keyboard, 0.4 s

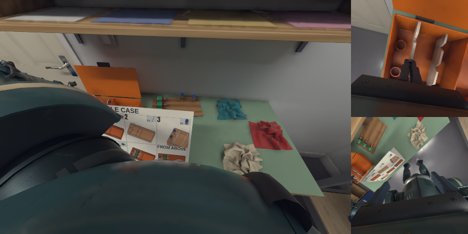R 128 -29 148, 0 100 0, 82 0 -57, 110. L -551 531 523, 4 94 34, 99 0 -11, 6. Base. Head 35 50. Camera 591, 0 77 64, 100 0 0

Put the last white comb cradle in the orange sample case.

L> d1 f11 x6
